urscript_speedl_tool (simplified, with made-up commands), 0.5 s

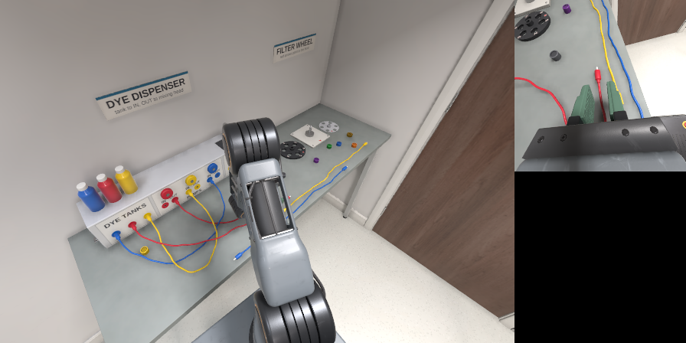R 77 691 558, 66 53 53, 62 1 -79, 24. Base. Camera 747, 0 70 72, 100 0 0

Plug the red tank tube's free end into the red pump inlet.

speedl(in_tool([0.007, -0.012, 0.103, 0.02, 0.00, -0.01]), a=5)
rq_move(191)
set_base([0.000, 0.000, 0.000])
